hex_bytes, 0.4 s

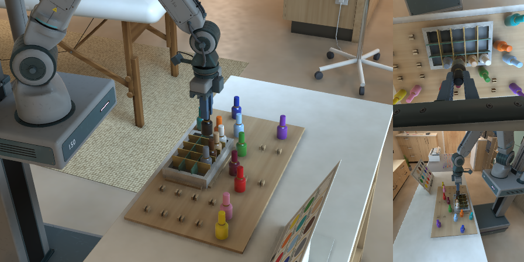R 6 851 1344, 0 100 0, 41 0 91, 17. Base. Camera 1043, -1 56 83, 100 3 0

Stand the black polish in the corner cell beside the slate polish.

7944FD97B800800800FEF800800800
